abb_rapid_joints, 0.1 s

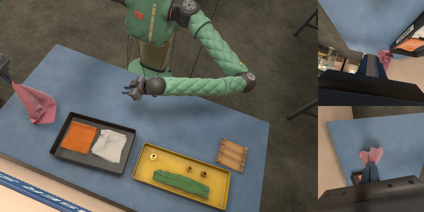R joints 122 43 -116 79 -67 91 113, 892 -358 292, 0 0 -100, -99 -15 0, 2. L joints 83 56 -74 118 116 -57 -34, 683 103 198, 1 -77 -64, 100 2 0, 20. Torso joints 546. Base. Camera 1150 373 1089, -45 -8 -89, -35 93 9
T_ROB_R: MoveAbsJ [121.5,43.1,-115.5,79.0,-67.5,91.1,112.7], vmax, fine, tool0;
T_ROB_R: g_MoveTo 1.9;
T_ROB_L: MoveAbsJ [82.6,56.3,-73.7,117.7,116.3,-56.7,-33.6], vmax, fine, tool0;
T_ROB_L: g_MoveTo 20.1;
Set_torso [546.2];
Set_base [0.0,0.0,0.0];

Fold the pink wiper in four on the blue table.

T_ROB_R: MoveAbsJ [123.2,43.1,-114.7,79.8,-66.6,93.1,113.8], vmax, fine, tool0;
T_ROB_R: g_MoveTo 0.0;
